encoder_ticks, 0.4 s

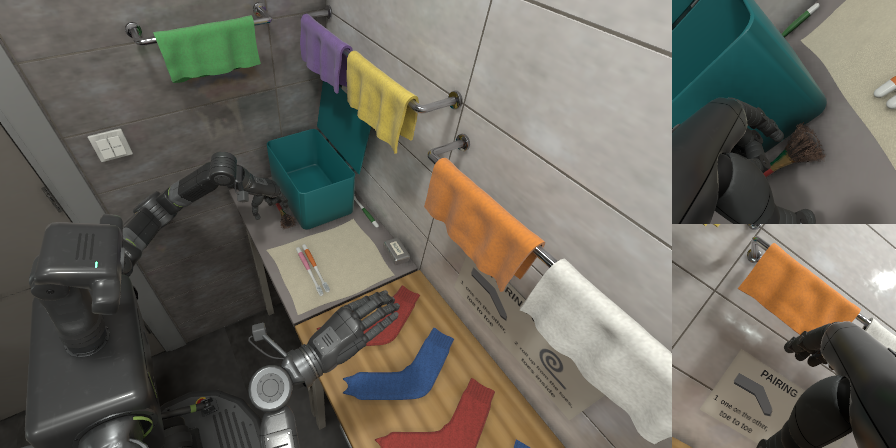R joints 89 60 -59 138 -163 70 -108, 531 -171 1093, 81 14 -57, 56 8 82, 96, tips 15 -12 123, 21 106 124, 4 106 125, -13 107 122, -28 104 102. L joints 51 61 -13 114 60 -94 27, 503 370 913, 0 0 -100, -100 0 0, 49, tips 15 -3 124, 15 -92 125, 6 -44 74, -10 -40 66, -22 -39 60. Torso joints 173. Base. Camera 310 -476 1755, 30 61 -73, 90 -44 0
3059,2727,1380,3615,189,2839,816,96,15,-12,123,21,106,124,4,106,125,-13,107,122,-28,104,102,2632,2741,1895,3342,2730,978,2359,49,15,-3,124,15,-92,125,6,-44,74,-10,-40,66,-22,-39,60,173,0,0,2048

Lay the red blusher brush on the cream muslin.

3060,2727,1381,3614,190,2840,815,96,15,-12,123,21,106,124,4,106,125,-13,107,122,-28,104,102,2552,2807,1947,3262,2777,1072,2264,57,15,2,125,15,-96,125,7,-44,74,-10,-40,65,-21,-39,60,172,0,0,2048
